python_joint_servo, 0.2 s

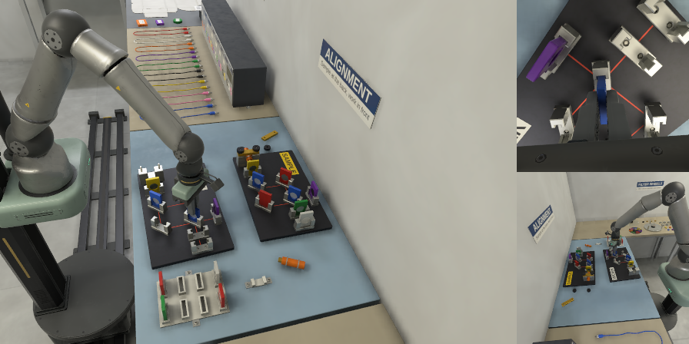R joints 22 27 -11 108 7 45 4, 457 -249 76, 0 0 -100, -66 -75 0, 8. Torso joints 495. Base. Camera 400 -961 869, 24 70 -67, 96 -27 7
arm.servo_j([0.376, 0.476, -0.199, 1.889, 0.125, 0.791, 0.078])
arm.gripper.move(0.008)
torso.move(0.495)
base.move(0.000, 0.000, 0.000)

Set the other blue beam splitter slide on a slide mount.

arm.servo_j([0.377, 0.477, -0.199, 1.890, 0.125, 0.789, 0.078])
arm.gripper.move(0.022)
